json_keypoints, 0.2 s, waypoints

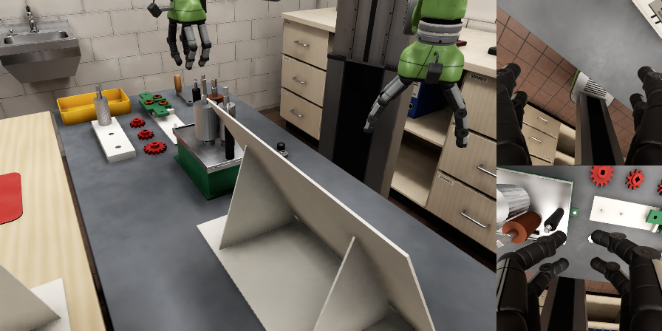R 495 -202 1091, 0 -1 -100, -15 -99 0, 27, tips 18 -22 147, 18 22 146, -18 22 146, -18 -21 146. L 456 336 1059, 0 0 -100, 32 -95 0, 126, tips 18 74 147, 18 -74 147, -18 -74 147, -18 74 147. Base. Camera 1089 503 1345, -64 -56 -52, -65 76 -1
{"right": {"points": [494.6, -201.7, 1211.1, 498.6, -179.0, 1091.0, 491.4, -225.6, 1091.2], "thumb": [18.4, -21.6, 146.8], "index": [18.4, 21.5, 146.3], "middle": [-18.4, 21.6, 146.3], "ring": [-18.4, -21.5, 146.4]}, "left": {"points": [456.0, 335.9, 1179.4, 479.0, 266.7, 1059.4, 432.3, 405.1, 1059.5], "thumb": [18.4, 74.0, 146.6], "index": [18.4, -74.1, 146.5], "middle": [-18.4, -74.1, 146.5], "ring": [-18.4, 74.1, 146.5]}, "base": [0.0, 0.0, 0.000]}

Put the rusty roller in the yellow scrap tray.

{"right": {"points": [497.2, -150.7, 1220.5, 494.3, -127.3, 1100.5, 499.0, -174.7, 1100.6], "thumb": [18.4, -21.8, 146.8], "index": [18.4, 21.8, 146.4], "middle": [-18.4, 21.9, 146.4], "ring": [-18.4, -21.8, 146.5]}, "left": {"points": [456.1, 336.2, 1179.7, 479.2, 266.9, 1059.7, 432.6, 405.3, 1059.7]}, "base": [-0.2, 0.1, 0.000]}
